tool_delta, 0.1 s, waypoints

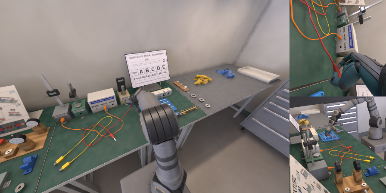R -95 516 535, 15 91 39, -94 1 34, 4, tips 15 27 90, 15 48 91, 5 38 53. Base. Camera 594, 0 63 78, 100 0 0

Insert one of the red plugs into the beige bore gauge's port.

R493521504484500465496t501506497i501494496m500500500 B500500500
